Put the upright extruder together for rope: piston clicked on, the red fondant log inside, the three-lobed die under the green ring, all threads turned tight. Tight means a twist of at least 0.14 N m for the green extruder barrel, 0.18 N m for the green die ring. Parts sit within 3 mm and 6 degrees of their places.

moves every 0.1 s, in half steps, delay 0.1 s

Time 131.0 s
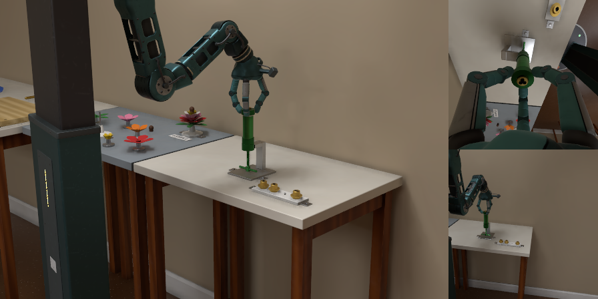C516 R517617745500600500403500477035t500473652i522513652m478512652e455588704

R500500500498614500500t500516494i480489490m520488489
R500498500498614500500t500505498i493496497m507496497
R500498500500606500500t500499500i501500500m499500500
R500498498500568500500t500498500i502501500m499501500
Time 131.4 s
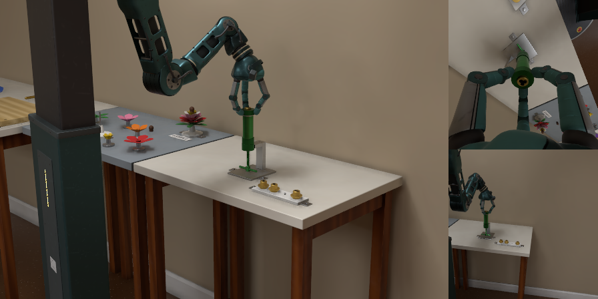C516 R517617745500600500417500556035t500473652i522513652m478513652e461585712

R500500498500518500500t500498500i502501500m499501500
R500500498500458500500t500498500i502501500m498501500
R498500500500410502500t500498500i502501500m498501500
R498500500500390500500t500499500
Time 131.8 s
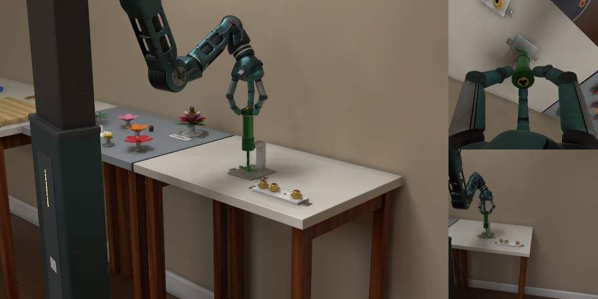C516 R517617745500600500416500555041t500470652i524514652m475514653e459586710

R500500500500386500500t500502501i498499501m503498500
R500500498500386500500t500504501i497498501m505497500
R502500500502394498500t500504500i496498500
R502500500502432498500t500499500i495497500m502499500
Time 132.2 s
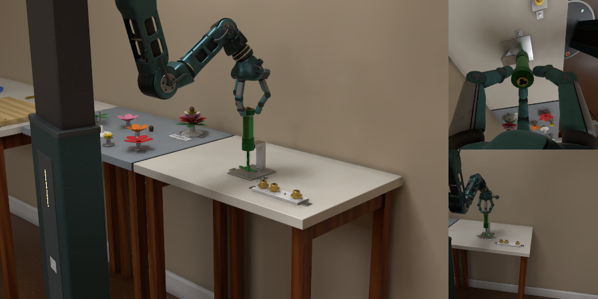C516 R517617745499600499403499475038t500472653i523513653m477513653e454588702

R500498500500482498500t500502499i497498499m502499499
R500500500500542500500t500510496i487493494m513493494
R500502500500588502500t500519493i478487488m522487488
R500500500500610500500t500523490i473484483m528484483
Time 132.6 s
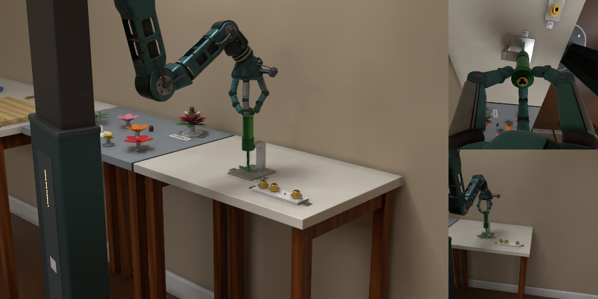C516 R517617745500600500403500477035t500473652i522512652m478513653e455588704

R500500500500614500500t500517493i479488489m521488489
R500500500500614500500t500505498i493496497m507496497
R500498500498606500500t500499500i501501500m499500500
R500498500498568500500t500498500i502501500m499501500
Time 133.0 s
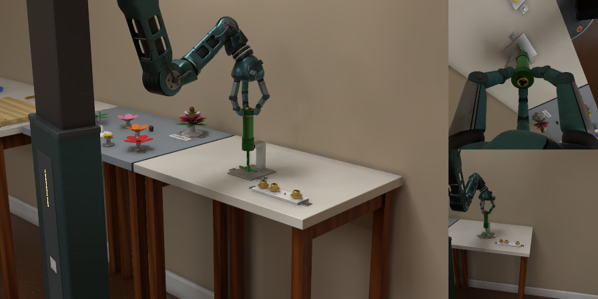C516 R517617745500600500417500556035t500473652i521512652m478513652e461585712

R500500500500518500500t500498500i502501500m499501500
R500500498500458500500t500497500i502501500m498501500
R500500498500412502500t500496500i503502500m497502500
R498500500500390500500t500498500i502501500
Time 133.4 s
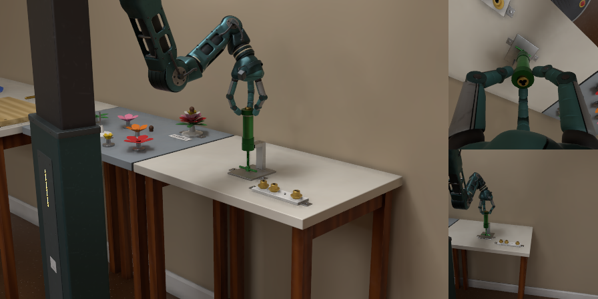C516 R517617745500600500417500555041t500470652i524514653m475514653e459586710

R498500500500386500500t500503500i497498500m503498500
R500500500500386500500t500505500m505497500
R502500500502394500500i496497500
R502500500502432498500t500499500i499500500m505497500
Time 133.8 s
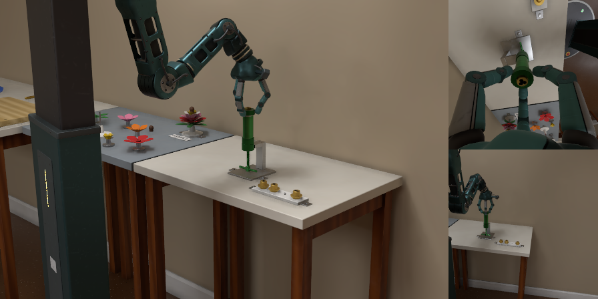C516 R517617745499600499403499475038t500471652i523513653m477513653e454588702

R500498500502482498500t500504499i494497498m506497498
R500500498500542500500t500512495i484491492m516491492
R500502498500588500500t500520492i475486486m524486486
R500500500500610500500t500515494i481489490m520489489
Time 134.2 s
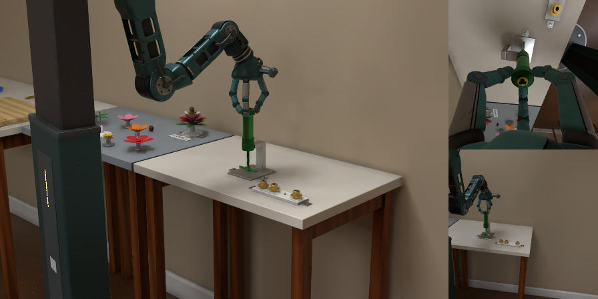C516 R517617745500600500403500477035t500473652i522512652m479512653e454588704

R500498500500614500500t500512496i485491493m516491492
R500500500500614500500t500504499i495497498m505497498
R500500498498608500500t500499500i501500500m499500500
R500498498498568500500t500498500i501501500m499501500
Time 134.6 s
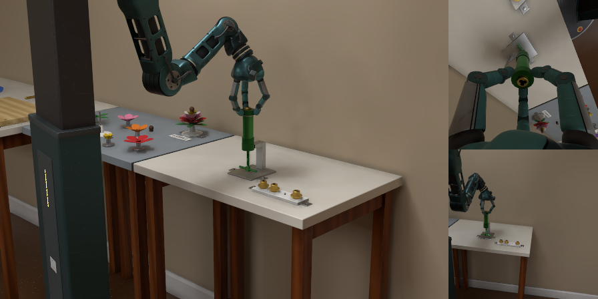C516 R517618745500600501412500548035t500473652i522513652m479512653e459586710

R500498500500518500500t500498500i502501500m499501500
R500500500500458502500t500498500i502501500m499501500
R500500498500412502500t500497500i503502500m498501500
R500500498500390500500t500498500i502501500
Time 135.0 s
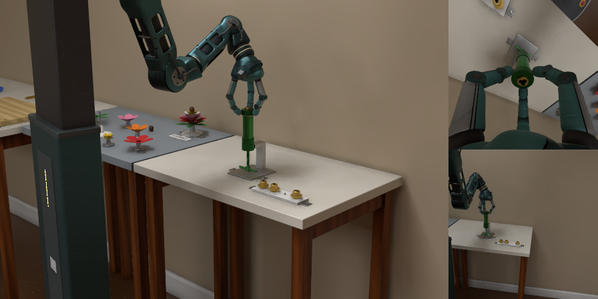C516 R517617745499600500416500555041t500470652i524514652m476514653e459586710

R498500500500386500500t500502500i498499500m504498499
R500500500500386500500t500504500i496498500m506497499
R502500500502394498500t500504500
R502500500502432498500t500499500i496498500m501500500
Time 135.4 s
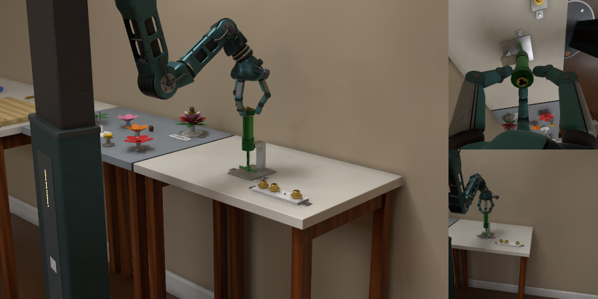C516 R517617745499600499403499476038t500471652i524514652m478513653e454588702

R500498498502482498500t500506498i491495496m510494496
R500500498500540500500t500514494i481489490m519489490
R500500500500586502500t500512495i484491492m517490491
R500500500500608500500t500512495i484491492m518489490
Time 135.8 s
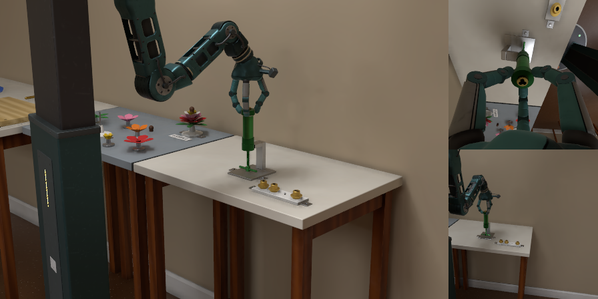C516 R517618745500600500403500476034t500473651i522512652m479512652e455588704

R500500500500612500500t500514495i481489491m520488489
R500498500498612500500t500516494i479488489m523487487
R500498498498602500500t500518492i476487486m525485485
R500498498498564500500t500519492i476486486m526485484
